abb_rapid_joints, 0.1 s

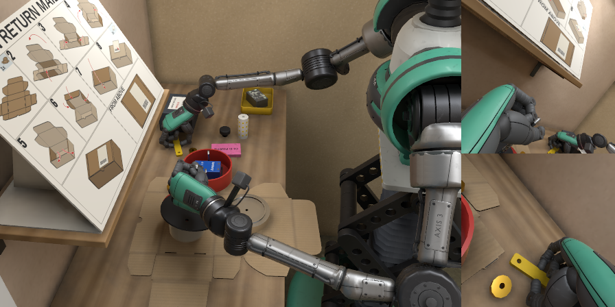R joints 45 15 -35 54 41 -49 -14, 636 -140 -3, 0 0 -100, 89 46 1, 7, tips 18 31 106, 18 61 108, 6 44 70, -10 40 62, -21 40 56. L joints -7 43 -2 109 128 -26 -13, 480 184 224, 22 -96 -17, -95 -18 -25, 0, tips 9 -38 125, 20 -38 72, 6 -37 71, -9 -37 59, -22 -38 55. Torso joints 319. Base. Camera 238 883 839, 17 -76 -62, -98 -22 0
T_ROB_R: MoveAbsJ [44.5,15.1,-34.6,53.8,41.2,-48.9,-14.1], vmax, fine, tool0;
T_ROB_R: g_MoveTo 7.0;
T_ROB_R: Set_thumb [18.2,30.6,106.5];
T_ROB_R: Set_index [18.3,61.5,108.0];
T_ROB_R: Set_middle [6.3,43.7,69.6];
T_ROB_R: Set_ring [-9.6,39.9,61.7];
T_ROB_R: Set_little [-21.1,39.7,55.8];
T_ROB_L: MoveAbsJ [-6.9,43.4,-2.5,109.2,128.4,-26.4,-13.4], vmax, fine, tool0;
T_ROB_L: g_MoveTo 0.0;
T_ROB_L: Set_thumb [9.1,-37.7,124.9];
T_ROB_L: Set_index [19.8,-38.2,71.9];
T_ROB_L: Set_middle [5.7,-37.0,70.8];
T_ROB_L: Set_ring [-9.5,-37.2,58.7];
T_ROB_L: Set_little [-22.0,-37.6,54.7];
Set_torso [319.2];
Set_base [0.0,0.0,0.0];

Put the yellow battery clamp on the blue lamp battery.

T_ROB_R: MoveAbsJ [44.6,16.1,-34.4,56.9,40.7,-51.3,-12.5], vmax, fine, tool0;
T_ROB_R: g_MoveTo 0.0;
T_ROB_R: Set_thumb [18.3,33.6,104.8];
T_ROB_R: Set_index [19.1,56.4,106.0];
T_ROB_R: Set_middle [6.3,43.7,67.3];
T_ROB_R: Set_ring [-9.6,39.9,59.2];
T_ROB_R: Set_little [-20.9,39.6,54.5];
T_ROB_L: MoveAbsJ [-7.0,43.5,-2.4,109.4,128.3,-26.3,-13.3], vmax, fine, tool0;
T_ROB_L: Set_thumb [8.8,-58.5,118.2];
T_ROB_L: Set_index [19.5,-35.0,71.9];
T_ROB_L: Set_middle [6.3,-33.3,69.5];
T_ROB_L: Set_ring [-9.5,-37.2,58.5];
T_ROB_L: Set_little [-21.8,-37.6,54.8];
